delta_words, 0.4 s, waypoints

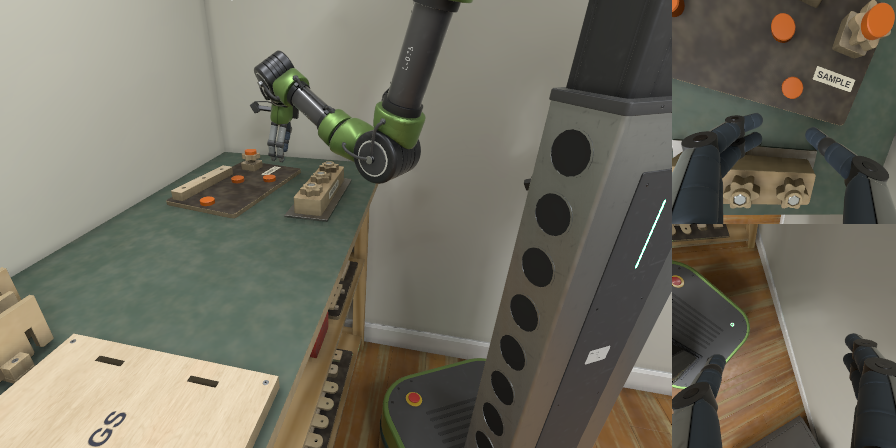R 544 474 899, 0 92 39, 40 -36 84, 126, tips 0 -75 146, 12 74 147, -12 74 147. L -153 313 1031, -12 99 12, 19 -9 98, 47, tips 0 33 145, 12 -31 147, -12 -31 147. Base. Camera 1241, 0 47 89, 100 0 0

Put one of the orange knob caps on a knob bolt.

R left 1 away 1 L left 46 down 59 away 31 tipnear 6 ccw 1 tipright 7 open 1t500500500i500500500m500500500 B500500500
